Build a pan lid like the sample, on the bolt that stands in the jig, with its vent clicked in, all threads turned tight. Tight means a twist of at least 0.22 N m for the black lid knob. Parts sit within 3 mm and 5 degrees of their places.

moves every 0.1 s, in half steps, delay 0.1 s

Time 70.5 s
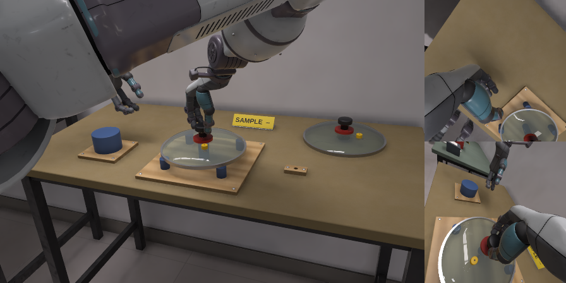C525 R486600498500600500452500588034t521531653i534585654m509585654e540488387 L432592537567557453547418467043t521473653i530411655m506410654e311525491

R498500502500526498500e445410541
R498498502500524498500
R498500500500524498500e457442529
R498500500500526500500e491488504
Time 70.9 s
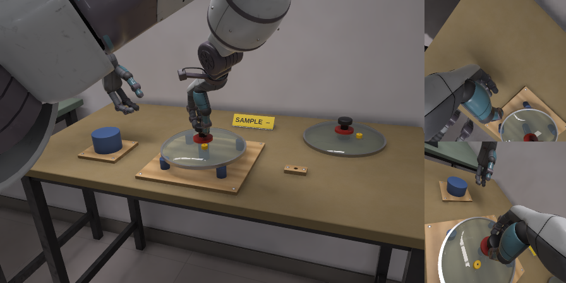C525 R486600497500600500469500595034t520530653i534585654m509585654e530472394 L432592537567557453547418467043t521473653i530411655m506410654e311525491

R500500500500526500500
R500500502500526500500e540552474
R500500502500528500500
R500500502500528500500
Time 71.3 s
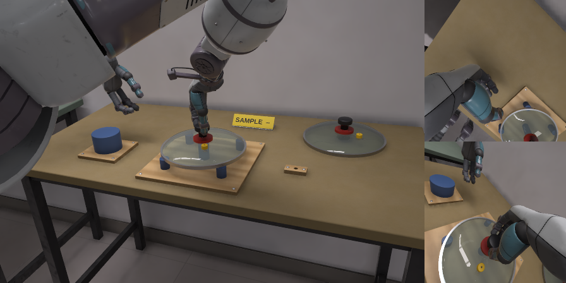C525 R486600497500600500488500599034t520531653i534585654m509585654e536480391 L433592537567557453547418467043t521473653i530411655m506410654e310525491

R500500502500526498500
R500500502500526498500
R500500502500534500500
R500500500500562500500
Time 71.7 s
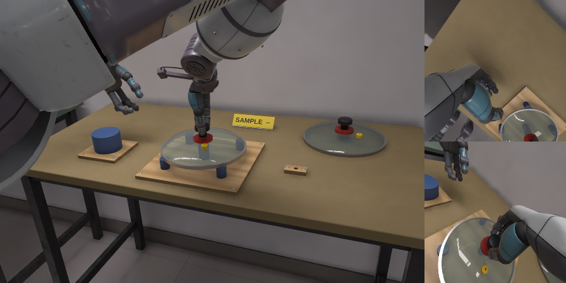C525 R486600498500600500515501599034t521531653i534585654m509585654e538484390 L432592537567557453547418467043t521473653i530411655m506410654e310525491

R500500500500588500500
R498500502500602498500
R498500502500608498500e451512587
R498500502498610498500e459538583
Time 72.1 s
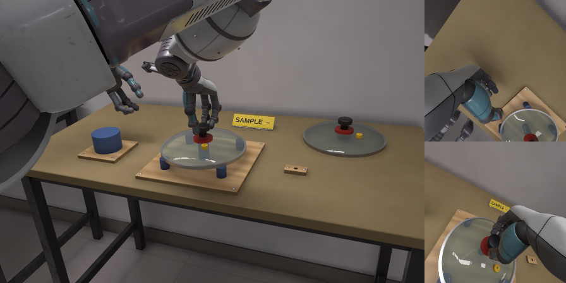C525 R486600498499600501573500569034t521530653i534585654m509585654e532488403 L432592537567557453547418467043t521473653i530411655m506410654e311525491

R500500500498608498500e462554578
R500500500495598497500e472576566 Le500502500
R500500500495586497500e487604549 Le500504500
R500502498498572498500e496612531
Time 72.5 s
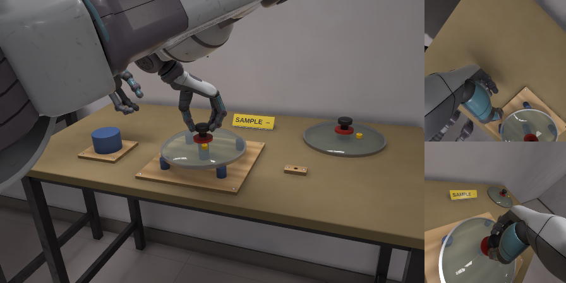C525 R486600498500600501600500503034t521530653i534585654m509585654e527504415 L432592537567557453547418467043t521473653i530411655m506410654e310526491

R502502498498544500500e497572517
hold
hold
hold
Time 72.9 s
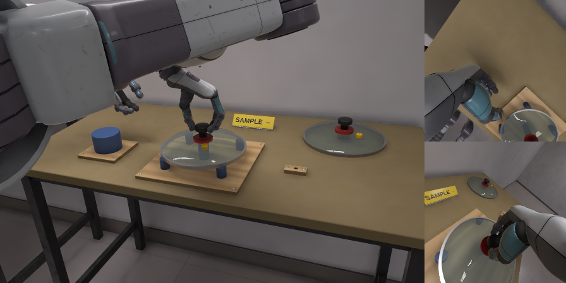C525 R486600498500600501599500484034t521530653i534585654m509585654e527513417 L432592537567557453547418467043t521473653i530411655m506410654e310526491

R500500498498496498500t502513497i498494498m500495498
R500500498498494500500t501504500i500498500m500499500
R502500500500492500500t499500500i500501500m500501500
R502500500500488500500t499499500e501480496
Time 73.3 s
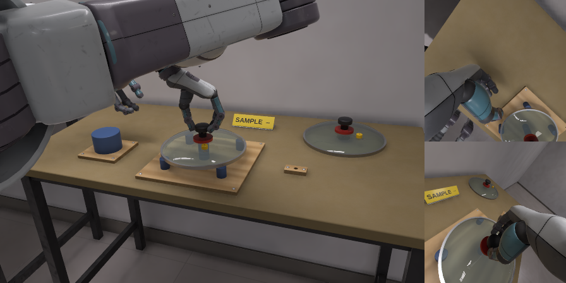C525 R486600498500600500599500489037t521528654i534586654m509586654e527512417 L432592537567557453547418467043t521473653i530411655m506410654e310526491

R500502498500474500500i500501500m500501500e502466491
R500500498500456500500t500500499i500501500m500502500
R502500500500428500500t500498500i500503500m500503500
R502500500500402502500i500503500m500503500
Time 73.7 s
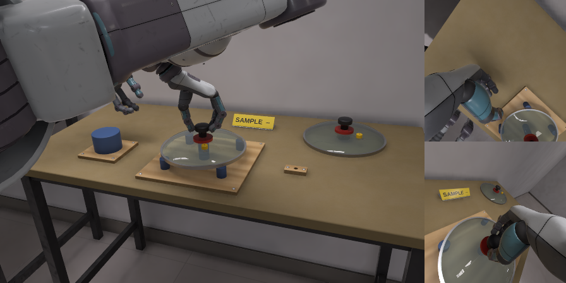C525 R486600498501600499598500521040t521527653i534588654m509588654e530506412 L432592537567557453547418467043t521473653i530411655m506410654e310526491

R502498498500390502500t499498500i500502500e561486405
R502498498502388502500t500499500
R502500498502392502500
R502498500503398504500t500501500e546506408
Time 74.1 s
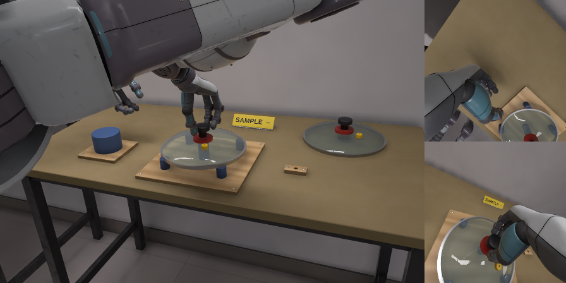C525 R486600498501600499552500585044t521525653i534590654m509590654e541503393 L432592537567557453547418467043t521473653i530411655m506410654e310526491

R502500500503412504500
R502498502503426504500e514482457
R500500500500432502500
R500498502500438502500
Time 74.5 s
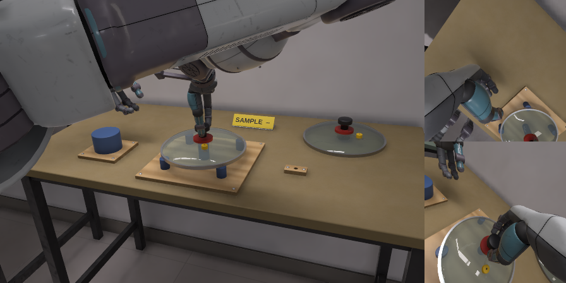C525 R486600497502600499490501600043t521526653i534590654m509590654e545500384 L432592537567557453547418467043t521473653i530411655m506410654e310526491

R500500502501446504500
R502498502501454504500e499490496
R502498502500456502500
R502498502500456502500
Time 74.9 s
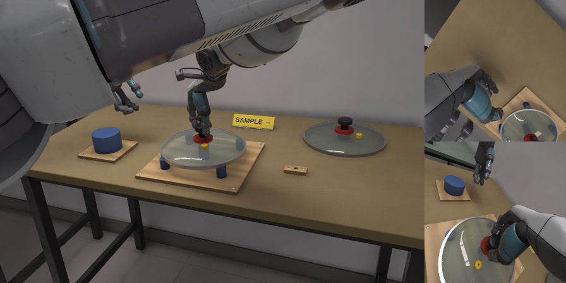C525 R486600497501600500460500592043t521526653i534590654m509590654e545497383 L432592537567557453547418467043t521473653i530411655m506410654e310526491

R500500502500456502500
R500502500498452500500
R500502500500448500500
R500500500500446502500
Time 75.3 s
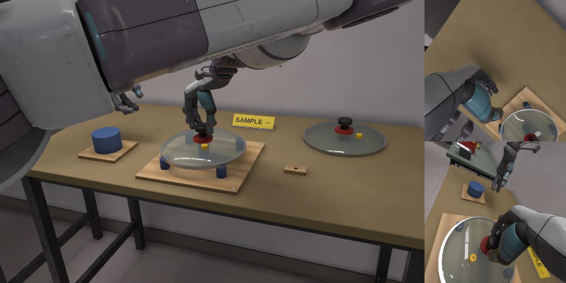C525 R486600498501600500430500572043t521526653i534590654m509590654e547507383 L432592537567557453547418467043t521473653i530411655m506410654e310526491

R500500500500442502500
R500500502500432500500
R500502500498426500500e476518557
R498502502498450500500
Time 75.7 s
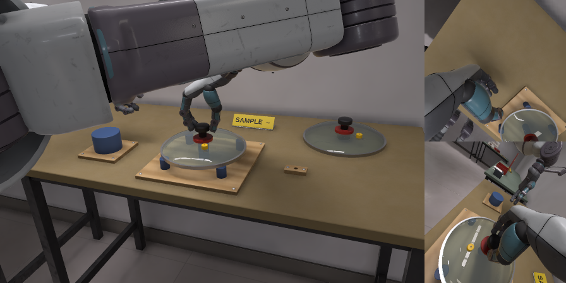C525 R486600497500600501405499531043t521526653i534590654m509590654e544516391 L432592537567557453547418467043t521473653i530411655m506410654e310526491

hold
hold
R501498496
Rt500502500i499499500m500498500
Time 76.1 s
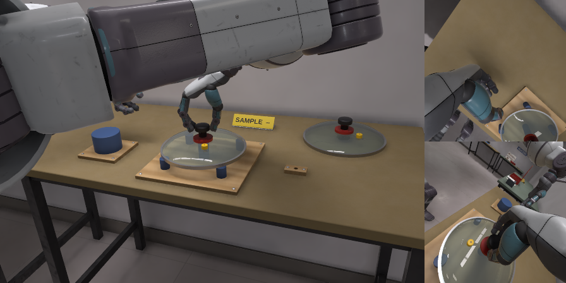C525 R486600498500600500403500523043t521526653i534590654m509590654e543515393 L432592537567557453547418467043t521473653i530411655m506410654e310526491

R500500500500502500500t500505500i499495500m500495500
R500500500500506500500
R502498500500508500500t500505500i500495500m500495500
R502498500500510500500t501503499i500499499m500499499
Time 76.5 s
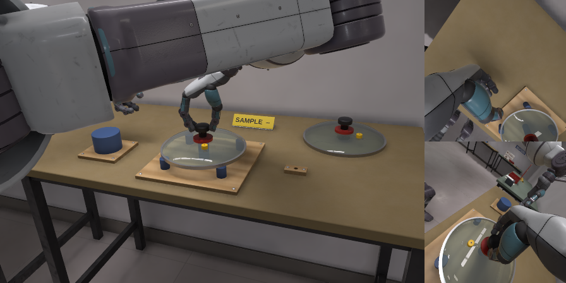C525 R486600498500600500404500527037t521529654i533586655m509586655e544515392 L432592537567557453547418467043t521473653i530411655m506410654e310526491

R502500500500518500500t501510498i500497499m500496498
R502500500500528500500t502516496i499493498m500493497
R500498500500542500500t502517496i499492498m500491497
R500498500500556500500i499491498m500490497
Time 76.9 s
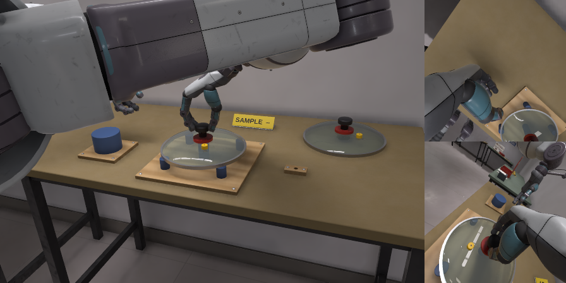C525 R486600498500600499414500551034t521531653i534586654m509586654e545512388 L432592537567557453547418467043t521473653i530411655m506410654e310526491

R500498500502564498500e503436473 Le500500500
R500498500502556498500
R500498500502540500500
R500498500500530500500
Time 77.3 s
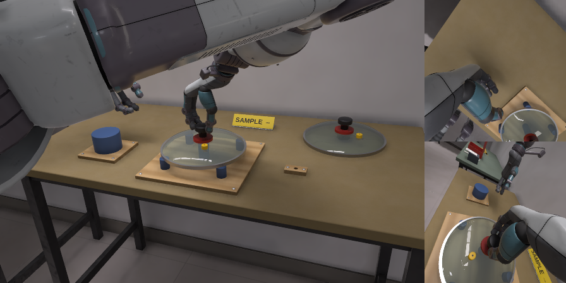C525 R486600498500600500436500577034t522531653i534585654m509586654e545500385 L432592537567557453547418467043t521473653i530411655m506410654e310526491

R500498500500526500500
R500498500500526500500
R500498500500526500500
R498500502500526500500e454412535
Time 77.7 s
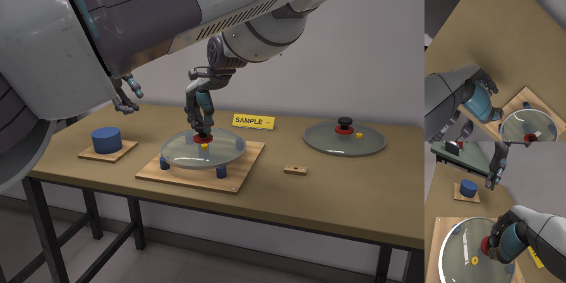C525 R486600497500600500452500588034t522531653i534585654m509586654e541489387 L432592537567557453547418467043t521473653i530411655m506410654e310526491

R500498502502526498500e441402544
R500498500500526498500
R500498500500526500500e471460518
R500500500500528500500
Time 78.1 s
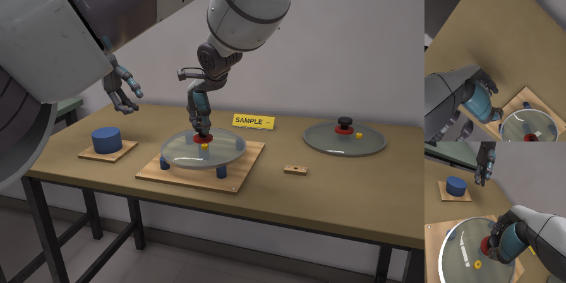C525 R486600497500600500470500595034t522531653i534585654m509586654e531473393 L432592537567557453547418467043t521473653i530411655m506410654e310526491

R500500500500530500500e534544475
R502498500500530500500e541562472
R502498500500530500500e536558475
R502500500500530500500e527552483
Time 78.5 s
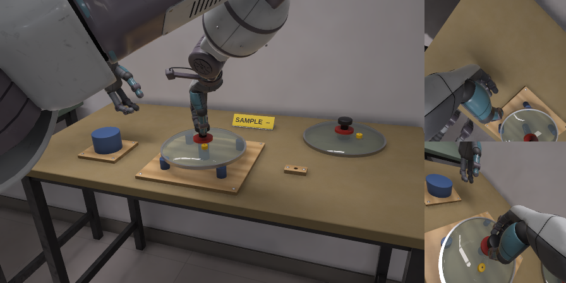C525 R486600497500600500491500600034t522531653i534585654m509586654e538484389 L432592537567557453547418467043t521473653i530411655m506410654e310526491

R500500500500528500500e522548488
R502498500500536500500e514540497
R502498500500558498500
R502500500500580498500
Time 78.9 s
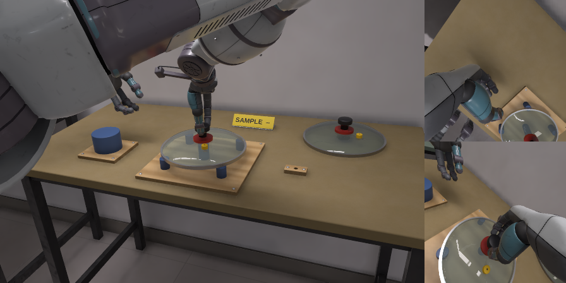C525 R486600497500600500522501597034t523531653i534585654m509585654e541492389 L432592537567557453547418467043t521473653i530411655m506410654e310526491

R500500500500596498500e470512567
R500500500500606498500
R500500500500610498500
R500500500498612498500
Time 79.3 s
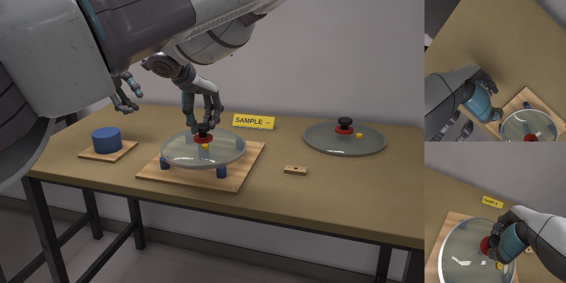C525 R486600498499600501583501555034t522530653i534585654m509585654e532494405 L432592537567557453547418467043t521473653i530411655m506410654e310526491

R500500500498602498500e454540578
R500500498497588496500e479584553 Le500502500
R502500498496574499500e493608536 Le500492500
R502500498496546499500e497578519
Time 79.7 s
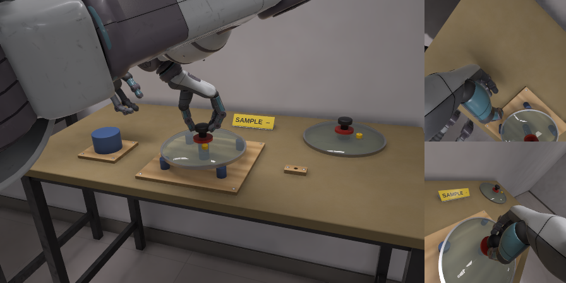C525 R486600498499600501600501491034t522530653i534585654m509585654e527509416 L432592537567557453547418467043t521473653i530411655m506410654e310525491

hold
Rt500518496i499494499m499493498
hold
R500500498500500500500
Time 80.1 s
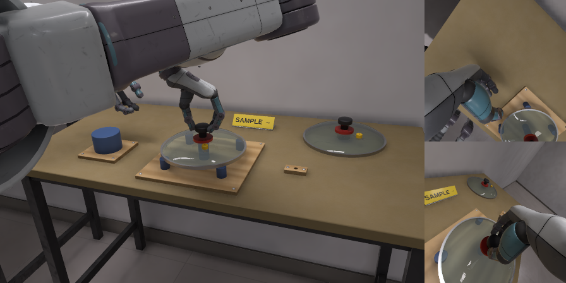C525 R486600498500600500599500484034t522530653i534585654m509585654e527513417 L432592537567557453547418467043t521473653i530411655m506410654e310525491

hold
hold
hold
R502500498498496500500t500515497m500494498
R502500498498492500500t500506499i499497499m500497499
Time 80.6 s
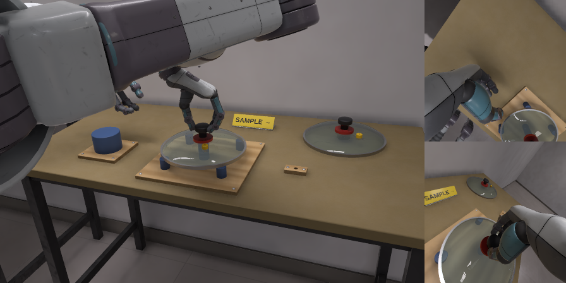C525 R486600498500600500599500483034t522531653i534585654m509585654e527513417 L432592537567557453547418467043t521473653i530411655m506410654e310525491

R502500498500490500500t500499500i500501500m500501500
R502502498500486500500e503476493
R502502498500472500500i500501500m500501500e504462489
R500500498500454500500t499500500i500501500m500502500
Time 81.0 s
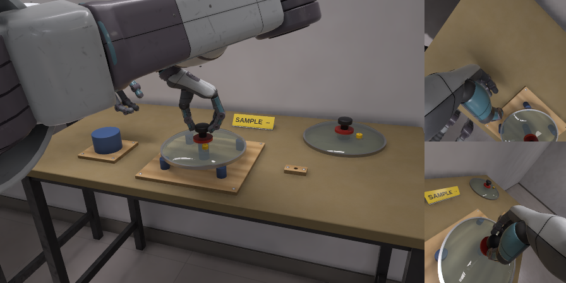C525 R486600498500600500600500492038t523528653i534586654m509586654e527509416 L432592537567557453547418467043t521473653i530411655m506410654e310525491

R502500498500426500500t499499500i500503500m500503500
R504500499500400502500t499498500i500503500
R502500498500388502500i500502500e561486405
R501500496500386502500t499499499
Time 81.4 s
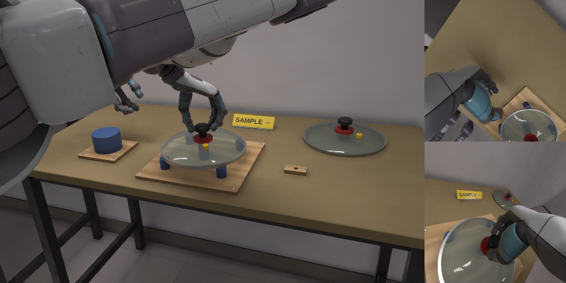C525 R486600498500600499588500548042t522526653i534589654m509589655e536504403 L432592537567557453547418467043t521473653i530411655m506410654e310525491

R501500496500390502500
R500502498502396502500m500501500
R500500500502406502500
R498500498501416504500t500501501e509460460
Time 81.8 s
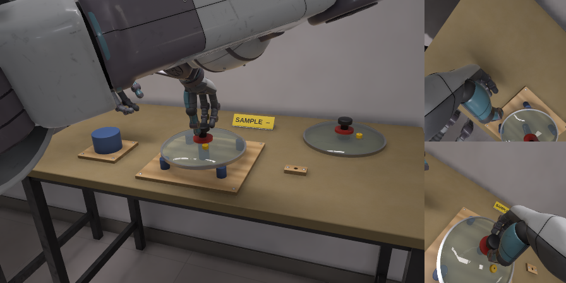C525 R486600498501600499529501596043t521526653i534589654m509590655e545502386 L432592537567557453547418467043t521473653i530411655m506410654e310525491

R498500498501420504500e484418491
R498496500503434504500e473416509
R500496502502452502500e472432515
R502498500500460502500
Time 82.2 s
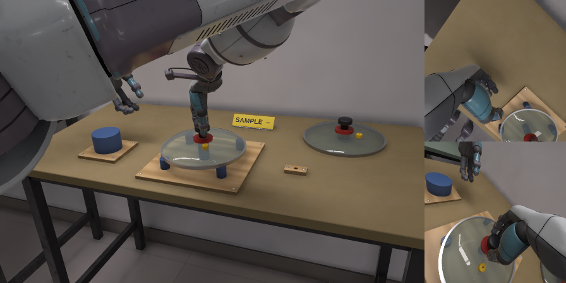C525 R485600497501600499478501597043t521527653i534589654m509590655e540487387 L432592537567557453547418467043t521473653i530411655m506410654e310525491

R504500499500464502500
R502500502500466502500
R502502500500464502500
R502500500500460500500
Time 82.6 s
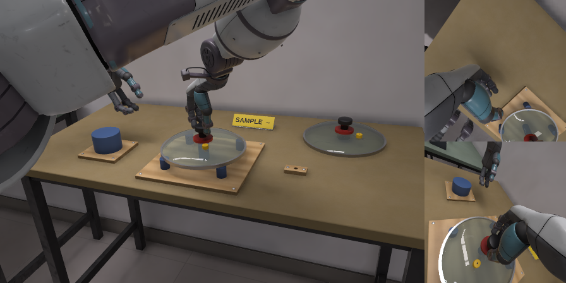C525 R486600498501600500453501588043t521527654i534589654m509590655e543492386 L432592537567557453547418467043t521473653i530411655m506410654e311525491

R502500500500454500500
R500500500500448500500
R500500500500444502500
R502500500500440502500
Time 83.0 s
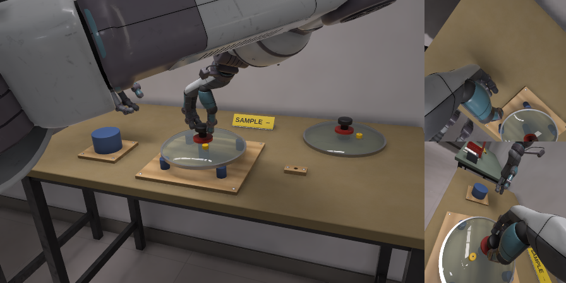C525 R486600497501600500421500562043t521527654i534589654m509590655e546508385 L432592537567557453547418467043t521473653i530411655m506410654e310525491

R502502500500426500500
R498502500500428500500
R498502502498458500500
R498502502498486500500
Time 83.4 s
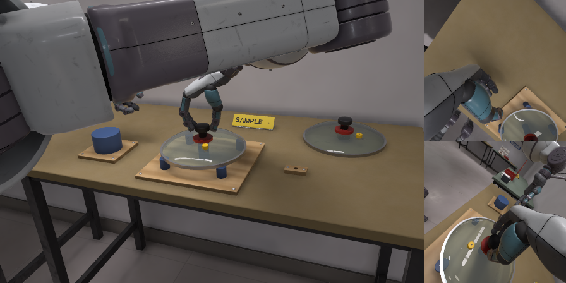C525 R486600497499600501403499523043t521527654i534589654m509590655e543515393 L432592537567557453547418467043t521473653i530411655m506410654e311525491

R500500500
hold
R500500500500502498500t500503500i500498500m500497500
R500500500500506498500t500506500i500496500m500495500
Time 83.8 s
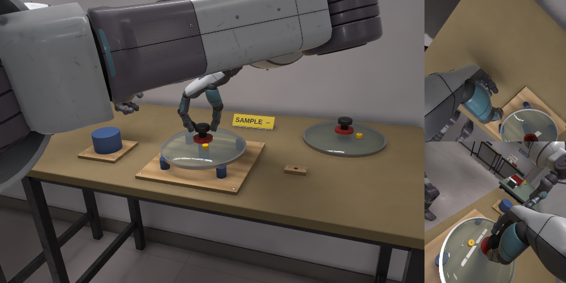C525 R486600497500600500402499521042t521527654i534589654m509590655e543515393 L432592537567557453547418467043t521473653i530411655m506410654e311525491

R500500500500508500500i500496500m500495500
R500500500500508500500t500500499i500496500m500499500
R500500500500512500500t500504499i499500500m500498499
R502500500500520500500t501511497i499497499m500495498
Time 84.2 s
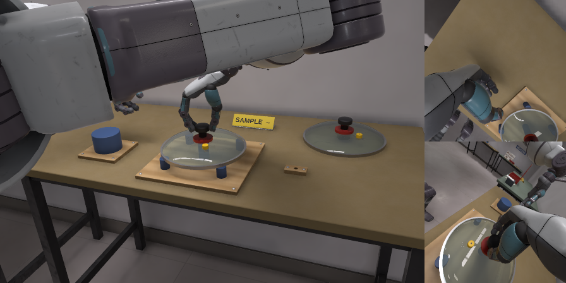C525 R486600498500600500404500526037t521529653i534586655m509587655e544514392 L432592537567557453547418467043t521473653i530411655m506410654e310525491

R502500500500532500500t502518496i499494498m500492497
R500500500500550500500t502518496i499492498m500491497
R500498500502566500500
R500498500502566500500t501517496
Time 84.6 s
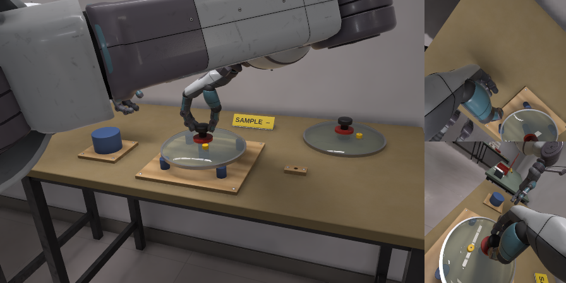C525 R486600498500600499416500554034t522531653i534586654m509587654e546508386 L432592537567557453547418467043t521473653i530411655m506410654e310525491

R500500500502552500500
R500500502500540500500
R500498502500534500500
R500498502500534500500
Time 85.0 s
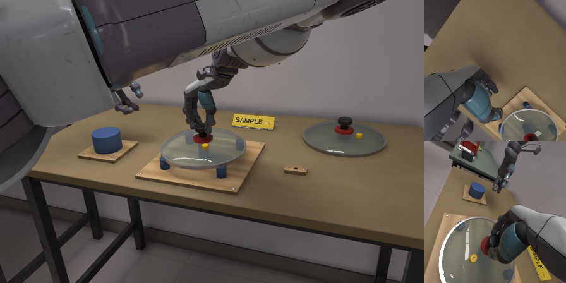C525 R486600497500600500441500581034t522532653i534586654m509587654e544496385 L432592537567557453547418467043t521473653i530411655m506410654e310525491

R500500502500534498500
R500500502500534498500e466432525
R500500500500534500500e480460512
R500500500500534500500e500498498
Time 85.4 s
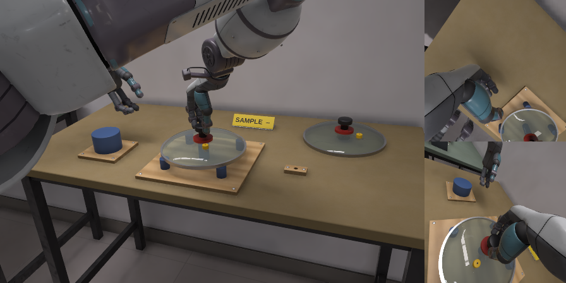C525 R486600497500600500463500593034t522532653i534586654m509587654e538483388 L432592537567557453547418467043t521473653i530411655m506410654e310525491

R502500502500536500500e518532486
R502500502500536500500e525552483
R502500502500536498500e525554483
R502500500502536498500e520552488
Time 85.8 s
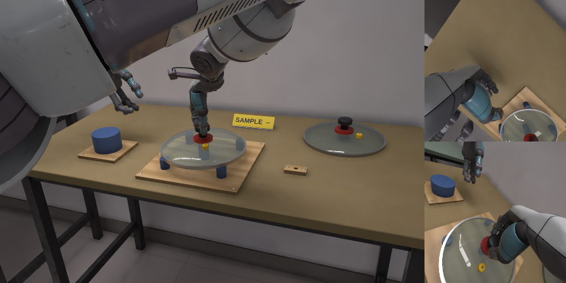C525 R485600497500600499488501599034t522532653i534586654m509587654e542492386 L432592537567557453547418467043t521473653i530411655m506410654e310525491

R502500500502550500500e517562495
R502500500500574500500e506558519
R502500500500590500500
R500500502500598498500e469512573
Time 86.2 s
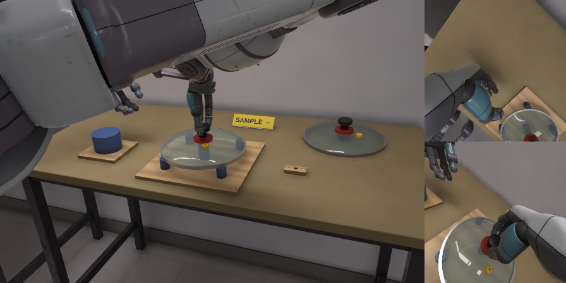C525 R486600497499600500533501594034t522532653i534586654m509587654e543502389 L432591537567557453547418467043t521473653i530411655m506410654e311524491

R500502500498602498500e460518587
R500502500498606498500
R500500500497608496500e439512599
R500502500497608496500
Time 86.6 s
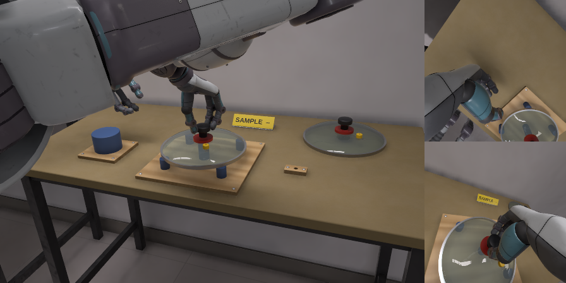C525 R486600498498600501589501545034t522531653i534586654m509586654e534506407 L432592537567557453547418467043t521473653i530411655m506410654e310525491

R500502500497602496500e447534577
R500502498496582499500e470568548
R502502498496556499500e488586525
R503502495498528498500
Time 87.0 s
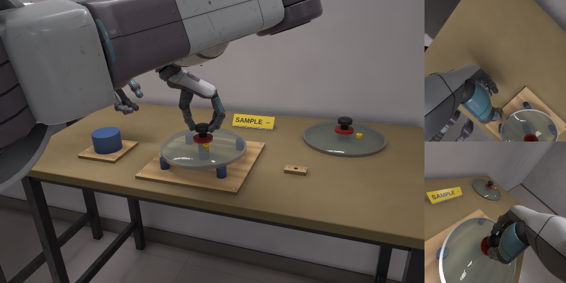C525 R486600498499600501597501476034t522531653i534586654m509586654e527518417 L432592537567557453547418467043t521473653i530411655m506410654e310525491

R501502496498510498500
hold
hold
R500500500500500500500
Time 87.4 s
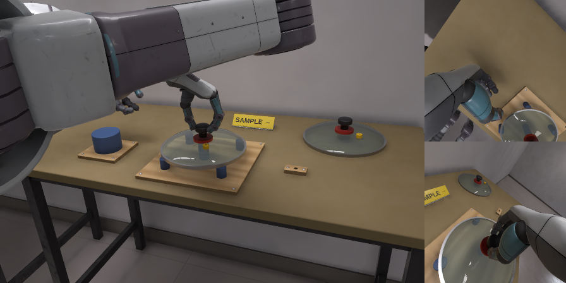C525 R486600498500600501596500471034t522531653i534585654m509586654e527520418 L432592537567557453547418467043t521473653i530411655m506410654e310525491

hold
hold
hold
R502500498498496500500t500513497i499495499m500494498
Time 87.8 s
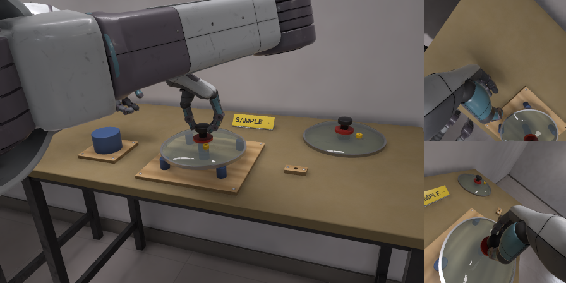C525 R486600498500600501596500471034t522531653i534585654m509586654e526520418 L432592537567557453547418467043t521473653i530411655m506410654e310525491

R501502496498492500500t500504499i500498499m500498499e502486498
R501502496498490500500t500499500i500501500m500501500e498478500
R502502498498486500500
R500502500498472500500t499500500i500501500m500502500e499454496
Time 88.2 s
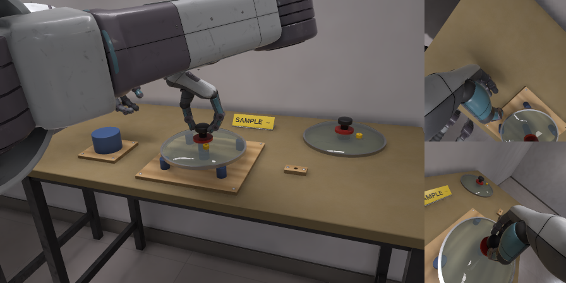C525 R486600498500600500597500477038t523528653i534586654m509587654e527517418 L432592537567557453547418467043t521473653i530411655m506410654e310525491

R500502498500456500500t499500500i500502500
R500498498500428500500t499500500i500503500m500502500
R502500498500404502500i500501500
R502500498500394502500
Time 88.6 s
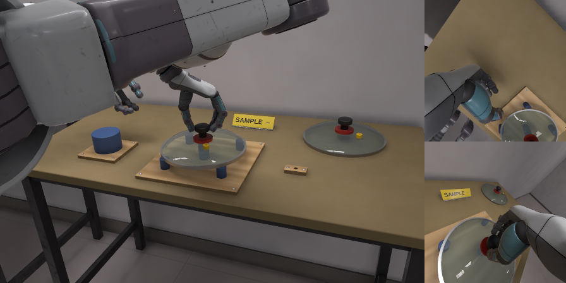C525 R486600498501600500597500526041t522527653i534589654m509589654e532508410 L432592537567557453547418467043t521473653i530411655m506410654e310525491

R501500496500392502500t499501499
R500500498500390502500e557494402
R500500498500392502500
R500502498500400502500
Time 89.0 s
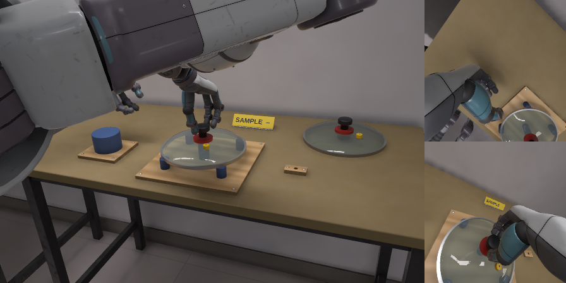C525 R486600498502600499542500591041t522527653i534588654m509589654e543506392 L432592537567557453547418467043t521473653i530411655m506410654e310525491

R502500498503410504500
R500500498501422504500
R500498500501438504500t500499500e503466475
R496500501501450504500e490450500
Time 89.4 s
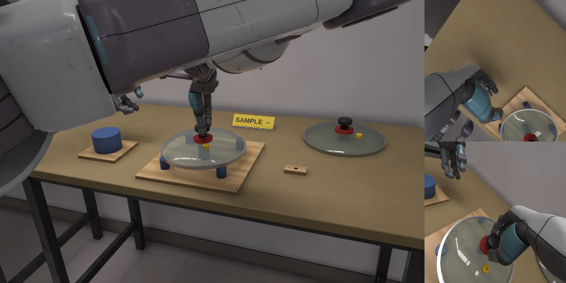C525 R486600497501600499495501600041t521527653i534588654m509589654e546502383 L432592537567557453547418467043t521473653i530411655m506410654e310526491

R496500501500454502500e482440512
R498496500500456502500e475434519
R502502498500458502500e482458514
R505496503502462502500i500501500m500501500
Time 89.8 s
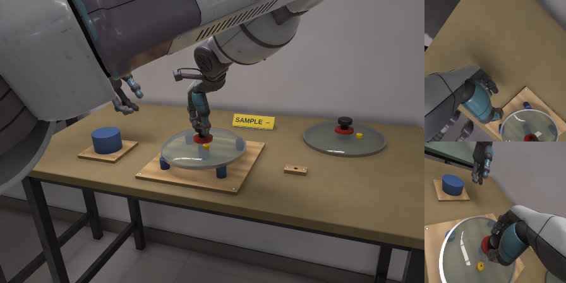C525 R486600497501600500463500593041t521527653i534588654m509589654e542490385 L432592537567557453547418467043t521473653i530411655m506410654e310525491

R502498502500462502500
R502502500498462500500
R502502500500462500500
R500500500500460502500
